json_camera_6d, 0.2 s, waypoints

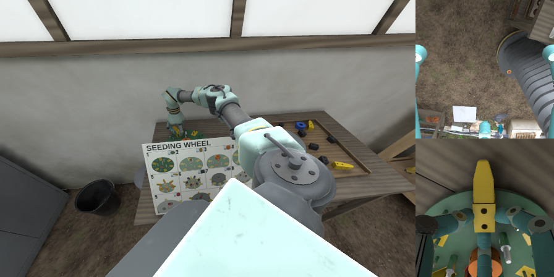R -177 -41 841, -2 68 73, 100 -6 8, 26, tips 0 -22 146, 19 10 146, -16 9 147. L -483 105 218, 0 69 72, 64 -55 53, 142, tips 0 82 147, 71 -41 147, -71 -41 147. Base. Head -50 46. Camera 1441, 0 -69 -72
{"right": {"position": [-0.177, -0.041, 0.841], "rotation": [-0.098, -0.727, 0.680, 0.995, -0.060, 0.078], "gripper": 0.026, "thumb": [0.000, -0.022, 0.146], "index": [0.019, 0.010, 0.146], "middle": [-0.016, 0.009, 0.147]}, "left": {"position": [-0.483, 0.105, 0.218], "rotation": [-0.766, -0.465, 0.444, 0.643, -0.551, 0.532], "gripper": 0.142, "thumb": [0.000, 0.082, 0.147], "index": [0.071, -0.041, 0.147], "middle": [-0.071, -0.041, 0.147]}, "base": [0.000, 0.000, 0.000], "head": [-0.873, 0.802]}

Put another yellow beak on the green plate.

{"right": {"position": [-0.178, -0.040, 0.841], "rotation": [-0.098, -0.724, 0.683, 0.995, -0.061, 0.079], "gripper": 0.026, "thumb": [0.000, -0.024, 0.146], "index": [0.019, 0.011, 0.146], "middle": [-0.017, 0.009, 0.147]}, "left": {"position": [-0.482, 0.105, 0.218], "rotation": [-0.766, -0.465, 0.444, 0.643, -0.551, 0.532], "gripper": 0.142, "thumb": [0.000, 0.082, 0.147], "index": [0.071, -0.041, 0.147], "middle": [-0.071, -0.041, 0.147]}, "base": [0.000, 0.000, 0.000], "head": [-0.869, 0.801]}
